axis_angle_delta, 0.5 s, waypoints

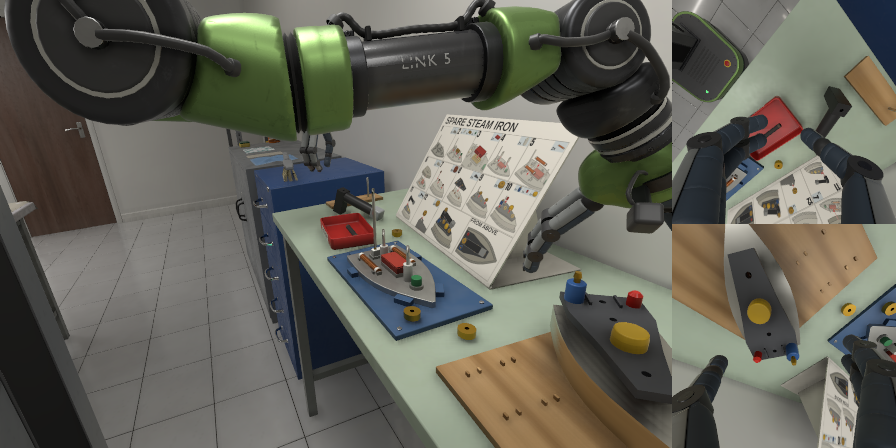R 625 -327 143, 18 21 -96, -69 72 3, 126, tips 0 -72 145, 12 71 147, -12 71 147. L 513 317 175, 0 0 -100, 78 62 0, 36, tips 0 27 145, 12 -26 146, -12 -26 147. Base. Camera 235 -558 344, 31 89 -35, 93 -35 -8

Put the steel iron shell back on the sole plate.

right position: 0.9 -2.5 -5.5; rotation: 0.05 -0.47 0.88 7.1; thumb: 0.0 0.0 0.0; index: 0.0 0.0 0.0; middle: 0.0 0.0 0.0
left position: 0.0 0.0 0.0; gripper: 3.6; thumb: 0.0 0.0 0.0; index: 0.0 0.1 0.0; middle: 0.0 0.0 0.1
base: 0.0 0.0 0.0
